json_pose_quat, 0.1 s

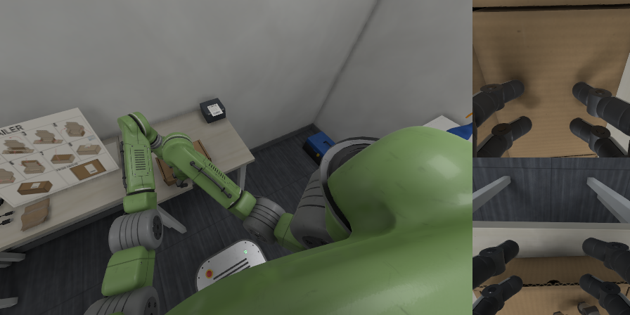R 452 -16 885, 21 0 -98, -4 100 0, 55, tips 18 -35 146, 18 35 146, -18 34 146, -18 -35 146. L 583 15 871, 7 -26 -96, 100 2 7, 41, tips 19 26 146, 18 -32 148, -18 -26 147, -18 26 146. Base. Camera 96 -33 1484, 49 -26 -83, -46 -89 0
{"right": {"position": [0.452, -0.016, 0.885], "rotation": [0.104, -0.019, 0.994, 0.000], "gripper": 0.055, "thumb": [0.018, -0.035, 0.146], "index": [0.018, 0.035, 0.146], "middle": [-0.018, 0.034, 0.146], "ring": [-0.018, -0.035, 0.146]}, "left": {"position": [0.583, 0.015, 0.871], "rotation": [0.117, 0.698, 0.703, -0.067], "gripper": 0.041, "thumb": [0.019, 0.026, 0.146], "index": [0.018, -0.032, 0.148], "middle": [-0.018, -0.026, 0.147], "ring": [-0.018, 0.026, 0.146]}, "base": [0.000, 0.000, 0.000]}

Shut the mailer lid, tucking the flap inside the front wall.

{"right": {"position": [0.444, -0.016, 0.873], "rotation": [0.104, -0.018, 0.994, 0.000], "gripper": 0.054, "middle": [-0.018, 0.035, 0.147], "ring": [-0.018, -0.036, 0.146]}, "left": {"position": [0.587, 0.015, 0.874], "rotation": [0.118, 0.697, 0.705, -0.067], "gripper": 0.043, "index": [0.018, -0.033, 0.148]}}
